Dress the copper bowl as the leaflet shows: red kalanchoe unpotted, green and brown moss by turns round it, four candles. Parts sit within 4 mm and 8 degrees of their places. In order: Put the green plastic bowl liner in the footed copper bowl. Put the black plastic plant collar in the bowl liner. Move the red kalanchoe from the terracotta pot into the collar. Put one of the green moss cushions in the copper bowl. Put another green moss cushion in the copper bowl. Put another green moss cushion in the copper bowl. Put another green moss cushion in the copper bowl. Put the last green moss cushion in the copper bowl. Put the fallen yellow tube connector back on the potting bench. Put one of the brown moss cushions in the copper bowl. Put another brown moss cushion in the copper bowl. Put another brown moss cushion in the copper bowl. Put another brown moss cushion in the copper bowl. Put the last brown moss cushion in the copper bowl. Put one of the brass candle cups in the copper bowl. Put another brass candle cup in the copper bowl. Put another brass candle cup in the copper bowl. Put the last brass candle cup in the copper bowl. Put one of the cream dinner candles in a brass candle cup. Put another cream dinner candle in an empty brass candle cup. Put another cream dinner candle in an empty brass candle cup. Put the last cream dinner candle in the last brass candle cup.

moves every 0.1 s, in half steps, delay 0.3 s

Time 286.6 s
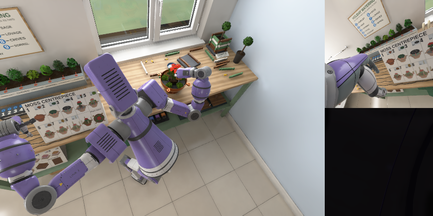C557 R553714454493571571400500490015t515526624i515566625m506545562r490543556e577742394 L354703336500600499571500429033t515486624i515420625m507456574r490460566e405686260

hold
hold
hold
hold
Re502494487
Re506476456
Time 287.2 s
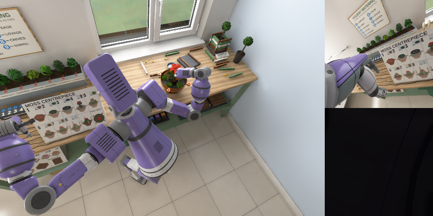C557 R552714454493571571400500490015t515526624i515566625m506545562r490543556e577742394 L354703335500600499571500429033t515486624i515420625m507456574r490460566e405686260

Re507460425
Re505446421
Re501438422
Re497434426
Re492428430
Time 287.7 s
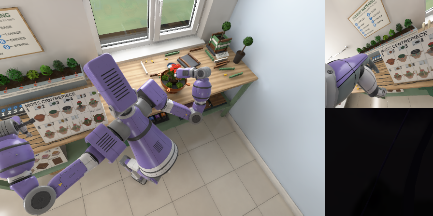C557 R552714454493571570400500490015t515526624i515566625m506545562r490543556e578737385 L354703335500600499571500429033t515486624i515420625m507456574r490460566e405686260

Re488428437
Re490448460
hold
hold
hold
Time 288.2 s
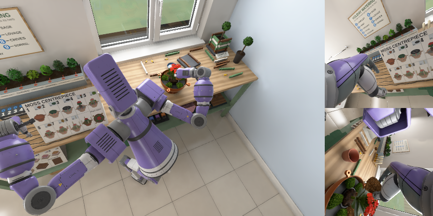C557 R552714454493571570400500490015t515526624i515566625m506545562r490543556e577718366 L354703335500600499571500429033t515486624i515420625m507456574r490460566e405686260

hold
R504534504e500538508
R510568507e495582521
R514590512e487600521
R512596513e478586509
R510582510
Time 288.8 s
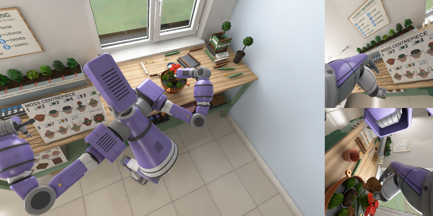C557 R553716454493571571400500490015t515526624i515566625m506545562r490543556e576719365 L354703335500600500571500429033t515486624i515420625m507456574r490460566e405686260

R508564506
R506534503
hold
hold
hold
